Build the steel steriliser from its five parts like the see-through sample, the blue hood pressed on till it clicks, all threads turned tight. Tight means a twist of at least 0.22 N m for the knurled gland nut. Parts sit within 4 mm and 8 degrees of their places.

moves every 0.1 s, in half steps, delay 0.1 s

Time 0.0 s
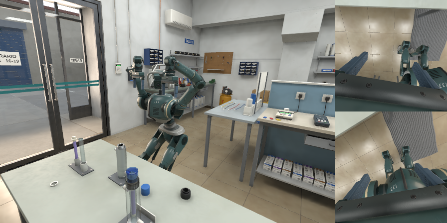C516 R441546594500600500434499575110e421518660 L503547528500600499434500575110e556529568

hold
R500498500 L500498500
R500490500e500490500 L500490500e500490500
R500480500e500480500 L500480500e500480500
R500472500e500470500 L500472500e502470500
R500466500e500464500 L500464500e500464500
R500458500e500460500 L500456500e498460500
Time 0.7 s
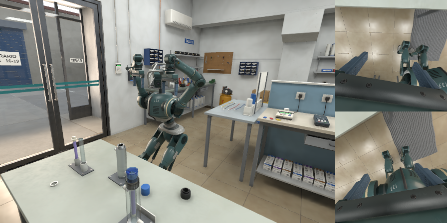C516 R441542594500600501434499575110e421514660 L503543528499600499434500575110e556525568

R500448500e504460496 L500450500e494456501
R500452500e502460498 L500454500e496458500
R500460500e500460500 L500458500e500460500
R500460500e500460500 L500460500e500460500
R500462500e498462500 L500464500e502462500
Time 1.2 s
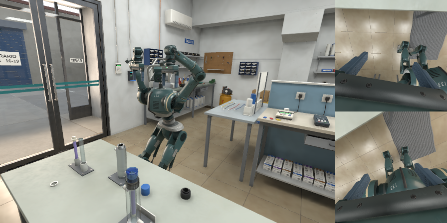C516 R441530594499600501433499575110e422503660 L503531528499600499434500575110e555513568

R500462500e500460500 L500462500e500462500
R500462500e500460500 L500462500e502462500
R500460500e500460500 L500460500e500460500
R500462500e500460500 L500462500e500460500
R500460500e500460500 L500460500e500460500
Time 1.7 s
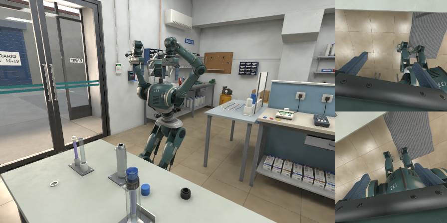C516 R442518594500600501433499575110e422492660 L503519528499600499434500575110e555502568

R500460500e500460500 L500462500e500460500
R500460500e500460500 L500460500e500460500
R500462500e498460500 L500460500e500460500
R500460500e500460500 L500460500e500460500
R500460500e500460500 L500462500e500460500
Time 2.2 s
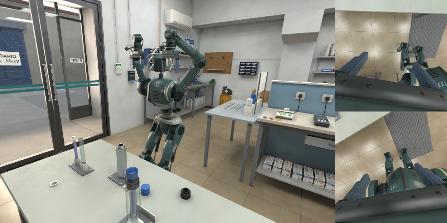C516 R442507594500600501433499575110e422480660 L503508528499600499434500575110e555491568

R500460500e500458500 L500460500e500460500
R500462500e500460500 L500462500e502460500
R500462500e500460500 L500462500e500462500
R500460500e500460500 L500460500e500460500
R500460500e500460500 L500458500e500460500
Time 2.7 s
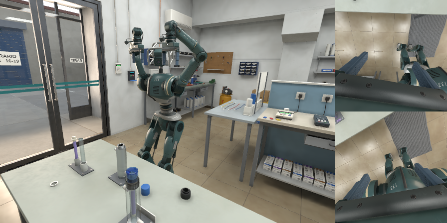C516 R441496594500600501434499575110e422469660 L503497528499600499433500575110e555479568

R500460500e500460500 L500460500e500460500
R500464500e498460500 L500464500e502462500
R500470500e496460502 L500470500e506464499
R500478500e496466504 L500478500e506472499
R500488500e498482502 L500488500e504486500
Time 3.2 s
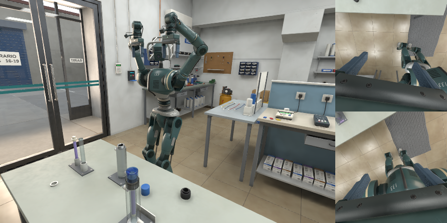C516 R442485594500600501433499575110e421458660 L503487528500600499434500575110e555469568

R500496500
hold
hold
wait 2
B505503506
L500500500 B514508517
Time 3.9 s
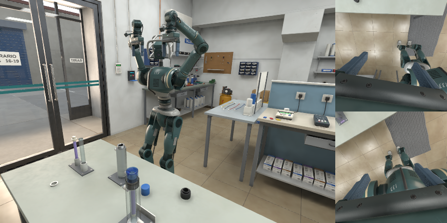C516 R441484594500600500434499575110e421456661 L503485528499600499434500575110e556467568

B525513530
B535519540
B543524550
B549528558
B553531563
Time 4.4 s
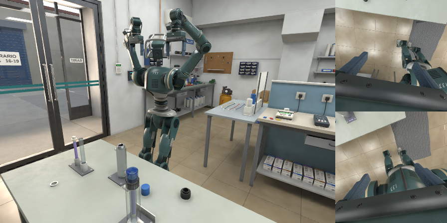C516 R443484573500600500425500566110e415456636 L512485515500600499425500566110e560467560

B554532565
B553531564
B551530562
B547527556
B540523548
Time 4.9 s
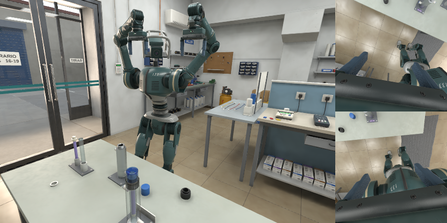C516 R454484530499600500411499546110e411456585 L535486491500600499411500546110e570467547

B531518537
B522513527
B511506514
hold
B500499500
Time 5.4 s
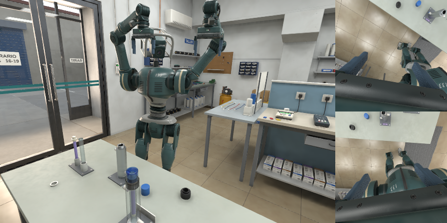C516 R464484510499600501406499534110e415456558 L550486481500600499406500534110e577467542

B501500501
B503501503
B504502504
B505503504
B505503505
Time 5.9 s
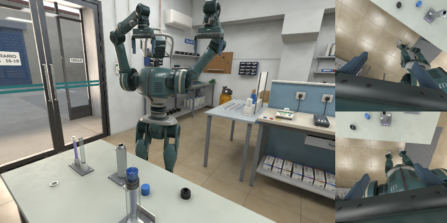C516 R464484509499600500406499533110e415456557 L550485482500600499406500533110e577467541

B505503506
B506503507
B507503508
B507503509
B508504509
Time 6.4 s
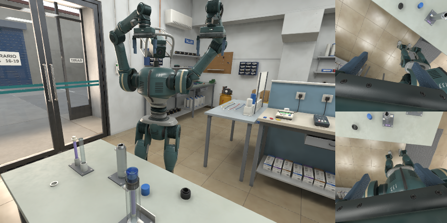C516 R467484505499600500405499531110e416456552 L553485480500600499405500531110e579467540

B508505509
B508505510
B509504510
B509504511
B509505511
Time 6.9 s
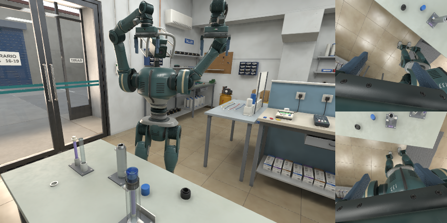C516 R471484500499600500404499527110e417456544 L558485477500600499404500527110e581467539

B509505511
B510505511
B510505511
B509505510
B509505510
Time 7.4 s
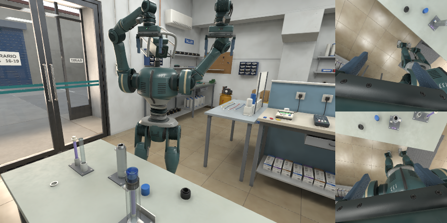C516 R474484494499600500403499523110e420456536 L563485475500600499403500523110e584467537

B509504510
B508504510
B508504510
B507504509
B507504508
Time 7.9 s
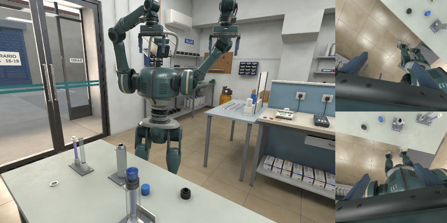C516 R479484488499600500402499519110e422456528 L568485473500600499402500519110e586467536

B507503507
B506503507
B505503506
B504503505
B504502504
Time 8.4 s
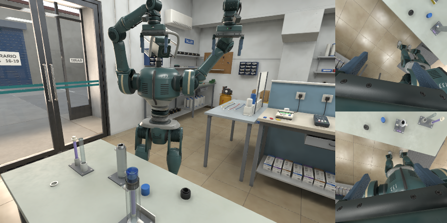C516 R481484484499600500401499516110e424456523 L571485471500600499401500516110e588467535

B503501504
B502501503
hold
hold
hold
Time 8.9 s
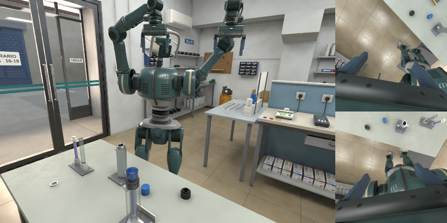C516 R483484482499600500401499515110e425456520 L573485471500600499401500515110e588467535

hold
hold
hold
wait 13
R488512497500500500460
R473528494500500500460
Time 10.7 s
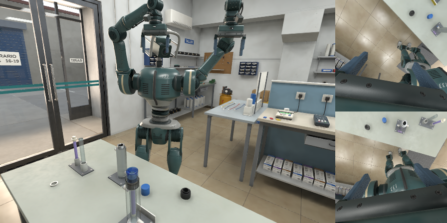C516 R483484482499600500401499515110e425456521 L573485471500600499401500515110e588467535

R453546490500500500460
R438560486500500500460
R432566484500500500460e428512505
R428570485500500500463e430516506
R428570485e430520504
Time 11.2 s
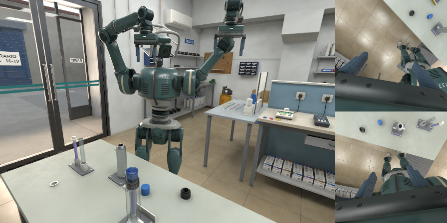C516 R472496480499600500401499515074e410458520 L573485471500600499401500515110e588467535

R426574485e432526502
R426574485e432530498
R426572485e426544487
R428572483
R426572483
